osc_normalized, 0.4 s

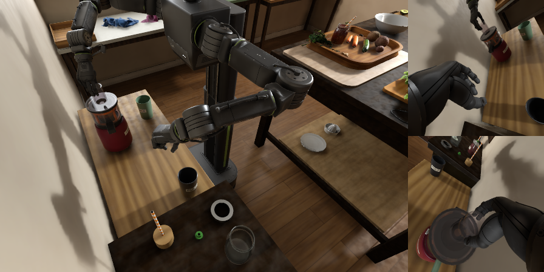R 491 -70 336, 0 -1 -100, 32 95 -1, 45, tips 11 9 104, 20 67 105, 6 67 105, -9 36 47, -18 36 43. L 372 399 369, 8 -12 -99, -56 81 -14, 21, tips 12 -16 104, 17 -61 105, 4 -38 98, -8 -34 55, -18 -33 50. Base. Camera 501 835 887, -35 -58 -73, -86 51 0

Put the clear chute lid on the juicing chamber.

[0.000, 0.005, -0.004, -0.004, 0.003, -0.793, 0.25, 0.012, 0.005, -0.001, 0.000, 0.000, 0.000, 0.000, 0.000, 0.000, 0.000, 0.000, 0.000, 0.000, 0.000, 0.000, 0.000, 0.000, 0.000, 0.000, 0.000, 0.000, 0.50, 0.000, 0.000, 0.000, 0.000, 0.000, 0.000, 0.000, 0.000, 0.000, 0.000, 0.000, 0.000, 0.000, 0.000, 0.000, 0.000, 0.000, 0.000]
